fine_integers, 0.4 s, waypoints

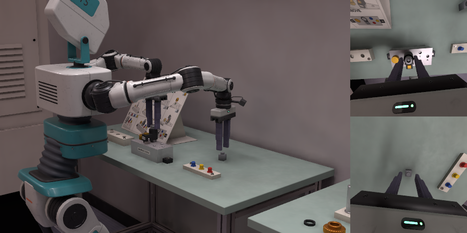R 558 -321 882, 0 0 -100, -96 -27 0, 45. L 372 -81 954, 0 0 -100, 9 -100 0, 38. Base. Camera -839 -1777 1462, 60 77 -22, 79 -62 0
55788,-32068,88239,25046,-18900,21,4544,37226,-8067,95376,-31348,-1476,2,3754,0,0,0

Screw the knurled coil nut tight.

55785,-32068,88238,25047,-18902,22,4544,37259,-8036,95375,-27109,-15811,21,3754,11,11,3
